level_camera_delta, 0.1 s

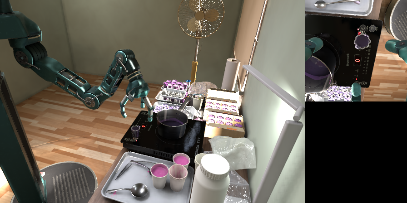R -54 486 755, 1 100 0, -73 1 68, 110, tips 0 -68 153, 53 31 153, -52 30 153. Camera 687, 1 50 87, 100 -1 0

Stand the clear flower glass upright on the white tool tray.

R487515495500502501482t500508500i490494500m509495500
